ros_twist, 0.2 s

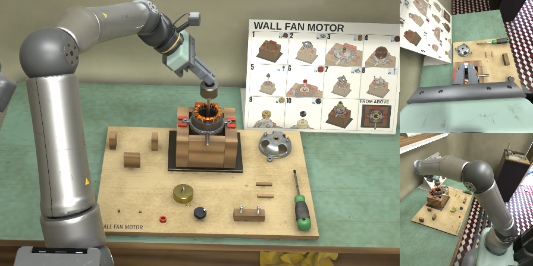R 574 -235 261, 1 -70 -71, -100 -1 -1, 7. Base. Camera -701 -164 1191, 76 -3 -65, -1 -100 4

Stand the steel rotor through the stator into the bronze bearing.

twist: {linear: {x: -0.002, y: 0.001, z: -0.031}, angular: {x: 0.00, y: 0.00, z: 0.00}}
gripper: {position: 0.000}
cmd_vel: {linear: {x: 0.000, y: 0.000}, angular: {z: 0.00}}
